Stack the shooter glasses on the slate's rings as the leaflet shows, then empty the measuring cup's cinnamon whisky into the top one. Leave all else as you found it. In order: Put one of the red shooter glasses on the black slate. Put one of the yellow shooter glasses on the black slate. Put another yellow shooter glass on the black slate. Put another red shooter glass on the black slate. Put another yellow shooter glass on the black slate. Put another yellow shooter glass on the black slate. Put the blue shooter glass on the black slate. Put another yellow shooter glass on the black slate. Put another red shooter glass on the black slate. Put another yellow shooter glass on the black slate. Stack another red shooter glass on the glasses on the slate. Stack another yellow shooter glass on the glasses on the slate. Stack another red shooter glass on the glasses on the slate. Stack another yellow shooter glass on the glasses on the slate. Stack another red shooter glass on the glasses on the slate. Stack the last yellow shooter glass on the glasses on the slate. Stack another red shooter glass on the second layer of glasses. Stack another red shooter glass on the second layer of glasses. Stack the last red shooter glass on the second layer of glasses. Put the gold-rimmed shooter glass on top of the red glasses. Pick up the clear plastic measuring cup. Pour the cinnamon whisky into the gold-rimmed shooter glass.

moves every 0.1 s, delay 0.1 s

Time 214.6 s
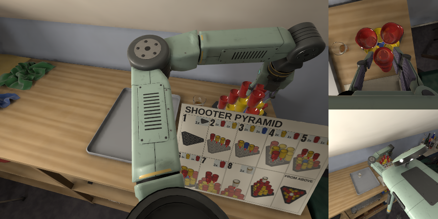C548 R590594356514594531591500459053e492544329 E512548

R500498499
R499491498
R497483497
R490478497502499499500
R482479499505498498500
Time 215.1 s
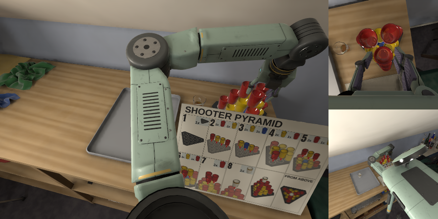C548 R590590355514594531591500459057e491543328 E512548

R467489503508498497500
R456502507509499496500
R450510509509499496500
R449512509508499497500
R449512508507498497500
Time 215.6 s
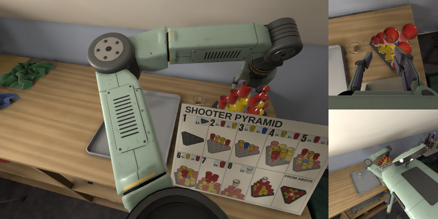C548 R574586357518588543592500461056e470541322 E512548

R449513508506498497500
R448513509506497498500
R449512510505497498500
R449512510505496498500
R448512510506496498500
